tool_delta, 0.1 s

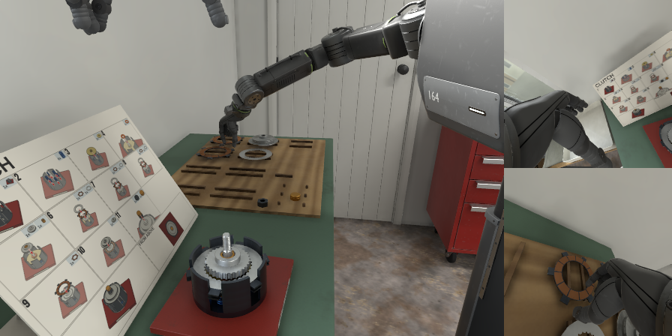R -87 349 1066, 0 100 -1, -66 1 75, 25, tips 12 14 105, 12 65 106, 5 37 62, -9 34 55, -18 33 50. L -77 -10 301, 0 100 0, 100 0 5, 81, tips 13 10 103, 18 -89 104, 3 -90 105, -11 -90 102, -24 -88 86. Base. Camera 410, -1 38 92, 100 3 0

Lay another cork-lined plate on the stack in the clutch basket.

R501500502500500500501t500500500i500500500m500500500r500500500l500500500 L500500500 B500500500
